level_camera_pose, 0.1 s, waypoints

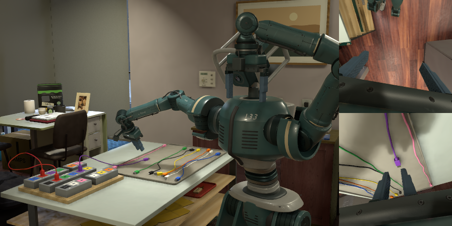R -164 549 2101, 38 86 34, -67 0 74, 24. L 221 161 1198, 0 100 0, 67 0 -75, 110. Base. Camera 633, 0 17 99, 100 1 0
R459637775538586534433500574024 L555540550500600500567500425110 B500500500

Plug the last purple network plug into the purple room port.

R460640778543581540432500573025
